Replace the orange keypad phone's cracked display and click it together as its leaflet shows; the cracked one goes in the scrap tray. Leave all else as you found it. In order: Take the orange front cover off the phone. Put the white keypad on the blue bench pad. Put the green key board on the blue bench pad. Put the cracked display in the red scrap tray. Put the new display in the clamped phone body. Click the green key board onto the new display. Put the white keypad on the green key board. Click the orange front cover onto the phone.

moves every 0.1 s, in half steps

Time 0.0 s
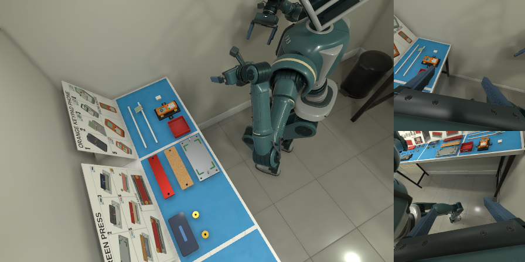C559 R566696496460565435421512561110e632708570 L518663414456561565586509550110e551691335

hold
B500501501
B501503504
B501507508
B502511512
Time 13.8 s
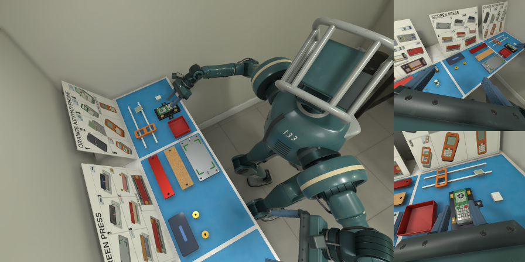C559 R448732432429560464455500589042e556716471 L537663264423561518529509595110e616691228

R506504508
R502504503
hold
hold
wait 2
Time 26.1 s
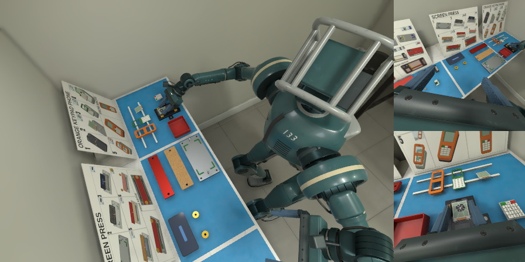C559 R435740426429560464454500589038e545718467 L537663264423561518529509595110e616691228

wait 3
R500500500500500500494
hold
hold
R502486499
R505472494
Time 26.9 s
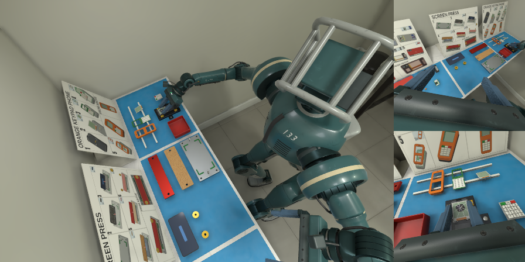C559 R435739426429560464454500589035e545718468 L537663264423561518529509595110e616691228

R518468477
R535476456
R551486437
R559496427
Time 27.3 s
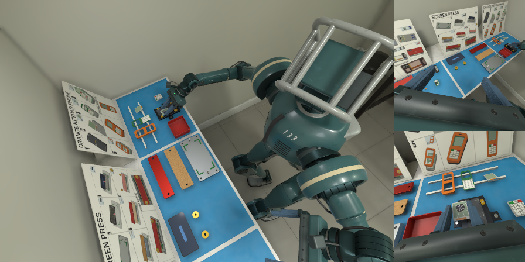C559 R442733417428560464455499589035e547718468 L537663264423561518529509595110e616691228

R561502423499500498500
R559504427
R548504439
R535504456
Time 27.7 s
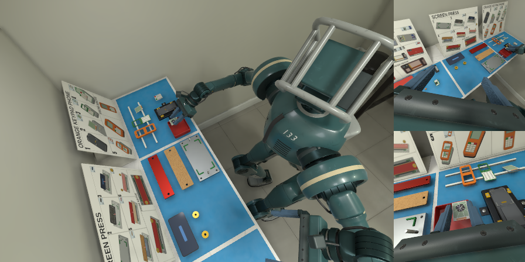C559 R454733403428560464455500589035e551724463 L537663264423561518529509595110e616691228

R520506473
R509506489
R504506495
R502506499
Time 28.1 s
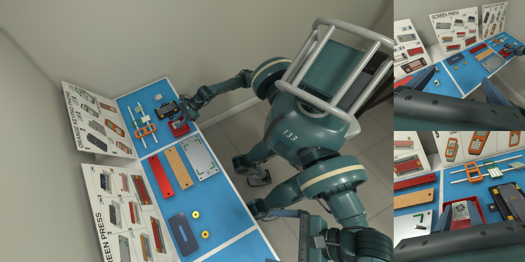C559 R457734399429560464455500589035e552726462 L537663264423561518529509595110e616691228

hold
hold
hold
R499516498
R499530498
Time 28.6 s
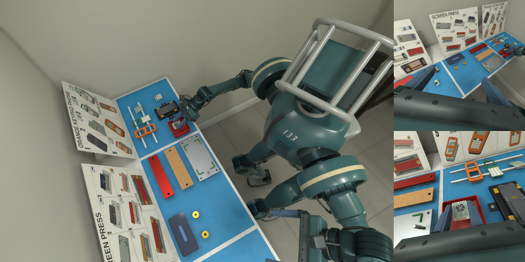C559 R457736399429560464455500589035e553727461 L537663264423561518529509595110e616691228

R498538501
R498534501
R500526500
R500516500
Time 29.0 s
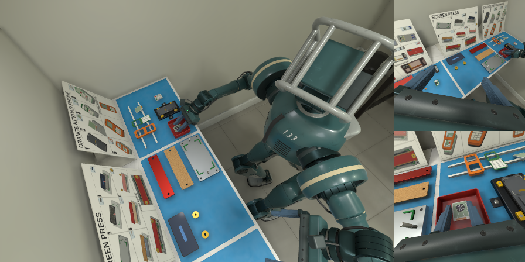C559 R457743399429560464455500589035e556728460 L537663264423561518529509595110e616691228

R500508500
hold
R500510500
R500510500500500497510
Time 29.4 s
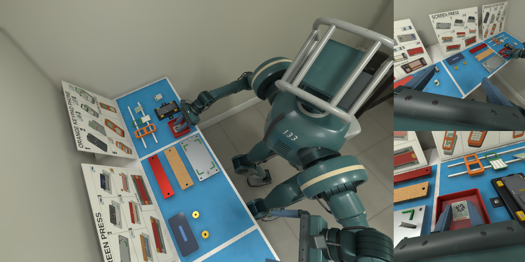C559 R457743399428559464455500589035e556728460 L538663264423561518529509595110e616691228

R500510500500500497508
hold
hold
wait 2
R501492502
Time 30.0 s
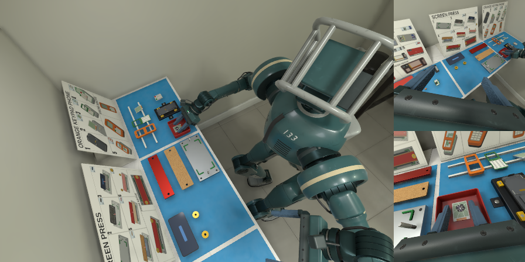C559 R457743399428559463455500589043e556729460 L538663264423561518529509595110e616691228

R500474503
R486454508502500499500
R471452518
R444466535504500495500
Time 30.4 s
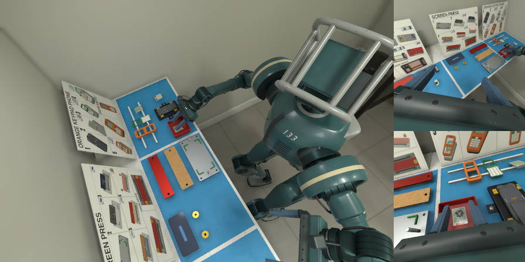C559 R454736401429560464455500589043e551726461 L537663264423561518529509595110e616691228

R421484551505500489500
R409494559505500489500
R408496560504498492500
R408498560504498492500
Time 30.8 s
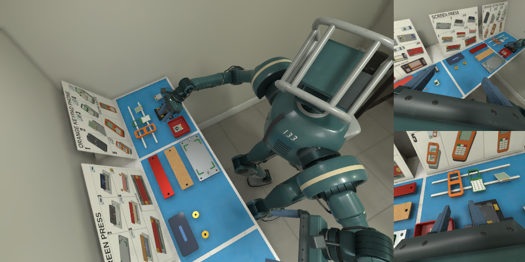C559 R435734412434566465454500589043e536719462 L537663264423561518529509595110e616691228

R406498561505500489500
R405500560505500489500
R407500559506500491500
R409502559506500491500
